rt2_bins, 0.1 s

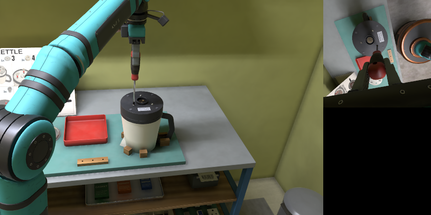R 377 -475 394, 0 -1 -100, -89 45 0, 31. Base. Camera -412 10 811, 67 -51 -54, -57 -82 7

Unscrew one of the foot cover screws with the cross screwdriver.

0 128 128 131 128 128 137 205 128 128 128
